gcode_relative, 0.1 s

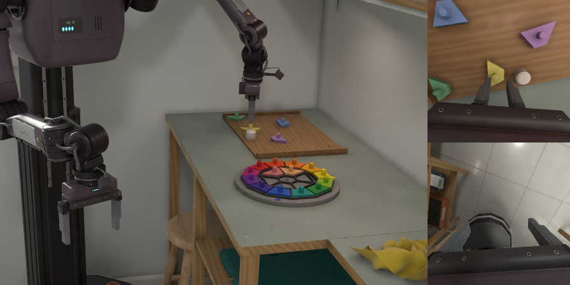R 480 -168 811, 0 0 -100, 0 -100 0, 110. L 100 630 848, 0 0 -100, 74 -67 0, 28. Base. Camera 1632 -748 1465, -74 59 -33, 61 79 3

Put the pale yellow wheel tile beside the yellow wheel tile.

T2 G91 G1 X-2.8 Y1.4 Z-2.5 A-0.1 B0.1 C0.1 S28.4
